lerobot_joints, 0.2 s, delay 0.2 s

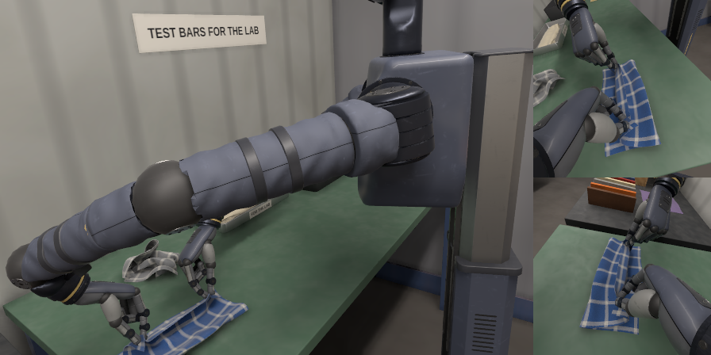R joints 58 8 -80 84 66 -53 26, 439 169 54, -37 18 -91, 60 80 -8, 0, tips 16 49 123, 15 63 125, 7 45 63, -10 43 56, -22 42 51. L joints 82 36 -116 44 137 -91 -97, 517 334 54, -36 18 -92, 26 96 9, 0, tips 16 -48 123, 15 -62 125, 7 -45 63, -10 -43 56, -22 -42 51. Torso joints 730. Base. Camera 83 809 530, 29 -90 -31, -96 -28 -9
{"right_j1.pos": 58.3, "right_j2.pos": 7.7, "right_j3.pos": -80.2, "right_j4.pos": 84.0, "right_j5.pos": 66.5, "right_j6.pos": -53.1, "right_j7.pos": 26.4, "right_grip.pos": 0, "right_thumb_x.pos": 15.5, "right_thumb_y.pos": 49.3, "right_thumb_z.pos": 123.3, "right_index_x.pos": 15.3, "right_index_y.pos": 63.0, "right_index_z.pos": 124.7, "right_middle_x.pos": 6.7, "right_middle_y.pos": 44.9, "right_middle_z.pos": 62.6, "right_ring_x.pos": -10.0, "right_ring_y.pos": 43.0, "right_ring_z.pos": 55.8, "right_little_x.pos": -21.9, "right_little_y.pos": 41.9, "right_little_z.pos": 50.7, "left_j1.pos": 82.2, "left_j2.pos": 35.8, "left_j3.pos": -116.1, "left_j4.pos": 43.9, "left_j5.pos": 137.0, "left_j6.pos": -91.4, "left_j7.pos": -97.3, "left_grip.pos": 0, "left_thumb_x.pos": 15.7, "left_thumb_y.pos": -47.6, "left_thumb_z.pos": 122.8, "left_index_x.pos": 15.4, "left_index_y.pos": -62.0, "left_index_z.pos": 124.8, "left_middle_x.pos": 6.8, "left_middle_y.pos": -44.8, "left_middle_z.pos": 62.5, "left_ring_x.pos": -10.0, "left_ring_y.pos": -43.2, "left_ring_z.pos": 55.9, "left_little_x.pos": -21.8, "left_little_y.pos": -42.0, "left_little_z.pos": 51.0, "t1.pos": 729.8, "forward.pos": 0.0, "left.pos": 0.0, "turn_left.pos": 0.0}

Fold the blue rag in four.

{"right_j1.pos": 56.2, "right_j2.pos": 7.6, "right_j3.pos": -77.9, "right_j4.pos": 78.0, "right_j5.pos": 74.7, "right_j6.pos": -52.1, "right_j7.pos": 18.8, "right_grip.pos": 0, "right_thumb_x.pos": 16.1, "right_thumb_y.pos": 56.2, "right_thumb_z.pos": 120.4, "right_index_x.pos": 16.3, "right_index_y.pos": 55.8, "right_index_z.pos": 122.7, "right_middle_x.pos": 6.6, "right_middle_y.pos": 44.8, "right_middle_z.pos": 63.2, "right_ring_x.pos": -10.4, "right_ring_y.pos": 42.6, "right_ring_z.pos": 55.8, "right_little_x.pos": -21.2, "right_little_y.pos": 41.1, "right_little_z.pos": 51.5, "left_j1.pos": 76.9, "left_j2.pos": 25.4, "left_j3.pos": -116.5, "left_j4.pos": 24.9, "left_j5.pos": 137.1, "left_j6.pos": -100.7, "left_j7.pos": -100.2, "left_grip.pos": 1, "left_thumb_x.pos": 15.7, "left_thumb_y.pos": -52.8, "left_thumb_z.pos": 120.8, "left_index_x.pos": 17.0, "left_index_y.pos": -53.8, "left_index_z.pos": 122.2, "left_middle_x.pos": 6.8, "left_middle_y.pos": -44.8, "left_middle_z.pos": 63.0, "left_ring_x.pos": -9.8, "left_ring_y.pos": -43.5, "left_ring_z.pos": 55.4, "left_little_x.pos": -21.2, "left_little_y.pos": -41.3, "left_little_z.pos": 51.3, "t1.pos": 729.8, "forward.pos": 0.2, "left.pos": 0.0, "turn_left.pos": 0.0}
